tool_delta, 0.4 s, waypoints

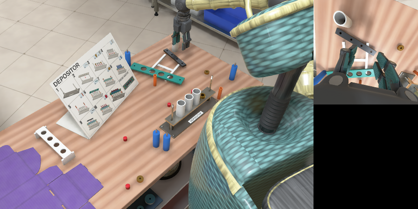R 144 969 1386, 1 100 -1, 71 -1 -70, 56. Base. Camera 1106, 1 72 69, 100 -2 0

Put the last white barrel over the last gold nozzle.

R574399526501501500500 B500500500
